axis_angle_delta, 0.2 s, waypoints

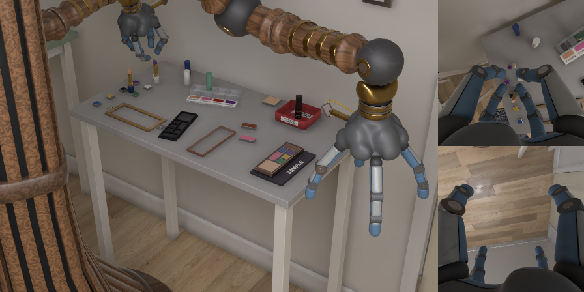R 494 -579 237, 3 0 -100, 88 -48 3, 195, tips 0 -110 179, 109 0 179, 0 109 179, -109 0 179. L 427 484 131, 30 24 -93, 77 -63 9, 35, tips 0 28 179, 27 0 178, 0 -27 179, -28 0 179. Camera -215 -1402 1017, 36 76 -54, 90 -44 -2

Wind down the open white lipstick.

right position: 0.0 0.0 0.0; ring: 0.0 0.0 0.0
left position: 0.6 0.4 -0.3; rotation: -0.69 0.72 0.00 1.5; gripper: 2.9; thumb: 0.0 -0.4 0.0; index: -0.4 0.0 0.0; middle: 0.0 0.4 0.0; ring: 0.5 0.0 -0.1
